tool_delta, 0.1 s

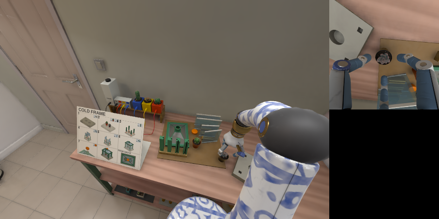R 348 614 372, 0 100 -1, -83 0 56, 67, tips 0 -42 146, 36 21 147, -36 21 147. Base. Camera 722, 0 64 77, 100 0 0

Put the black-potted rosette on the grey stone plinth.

R498500521500500500501i500500500m500500500 B500500500
